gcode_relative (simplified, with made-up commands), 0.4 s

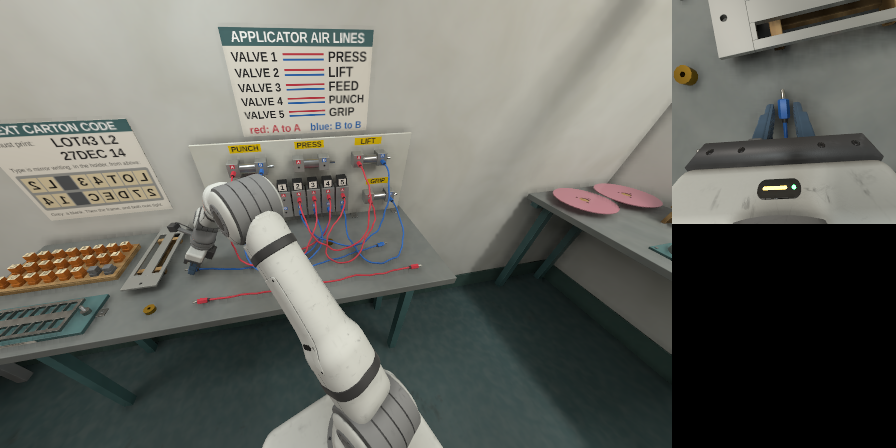R 697 278 18, 20 46 -86, 91 -41 -1, 26. Base. Head -29 37. Camera 0 108 601, 70 -39 -60, -49 -87 0

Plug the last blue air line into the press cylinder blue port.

G91 G1 X0.1 Y0.1 Z-0.6 A-0.2 B-0.4 C0.0 S0.3
